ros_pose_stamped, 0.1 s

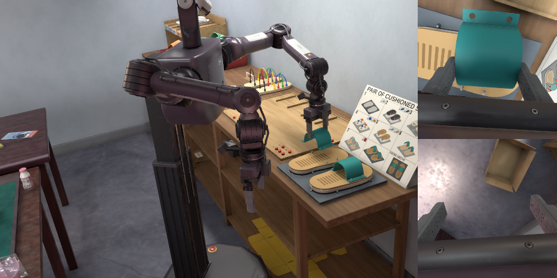R 389 -476 265, 0 0 -100, 0 100 0, 110. L 468 236 132, 0 1 -100, 64 77 1, 75. Base. Camera 699 -1495 953, -35 84 -42, 94 33 -13
right_pose: {position: {x: 0.3894, y: -0.4762, z: 0.2651}, orientation: {x: 0.000, y: -1.000, z: 0.000, w: 0.001}}
right_gripper: {position: 0.1100}
left_pose: {position: {x: 0.4681, y: 0.2363, z: 0.1324}, orientation: {x: -0.338, y: -0.941, z: -0.004, w: 0.003}}
left_gripper: {position: 0.0754}
base: {forward: 0.0000, left: 0.0000, turn_left: 0.000}

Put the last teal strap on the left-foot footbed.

right_pose: {position: {x: 0.3890, y: -0.4764, z: 0.2651}, orientation: {x: 0.000, y: -1.000, z: -0.001, w: 0.001}}
left_pose: {position: {x: 0.4937, y: 0.1970, z: 0.1238}, orientation: {x: -0.409, y: -0.913, z: -0.001, w: 0.001}}
left_gripper: {position: 0.0715}
base: {forward: -0.0001, left: 0.0000, turn_left: 0.000}
